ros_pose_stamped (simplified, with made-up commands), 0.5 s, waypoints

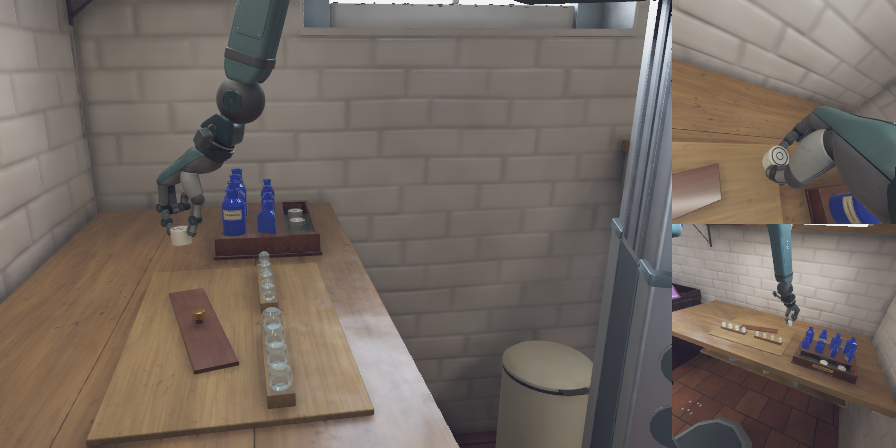R 647 69 899, -4 17 -99, 99 -15 -6, 17, tips 15 25 124, 15 69 126, 7 44 67. Camera 145 840 1159, 28 -92 -28, -96 -29 0
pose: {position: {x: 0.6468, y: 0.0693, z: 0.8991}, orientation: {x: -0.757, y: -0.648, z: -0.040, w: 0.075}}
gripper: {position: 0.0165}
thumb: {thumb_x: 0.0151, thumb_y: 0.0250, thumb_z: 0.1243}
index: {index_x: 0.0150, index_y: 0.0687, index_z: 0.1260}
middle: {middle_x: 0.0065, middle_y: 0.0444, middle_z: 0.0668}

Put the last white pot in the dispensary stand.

pose: {position: {x: 0.5624, y: -0.0995, z: 0.9514}, orientation: {x: -0.857, y: -0.505, z: -0.033, w: 0.099}}
gripper: {position: 0.0011}
thumb: {thumb_x: 0.0153, thumb_y: 0.0321, thumb_z: 0.1227}
index: {index_x: 0.0161, index_y: 0.0607, index_z: 0.1248}
middle: {middle_x: 0.0065, middle_y: 0.0446, middle_z: 0.0665}
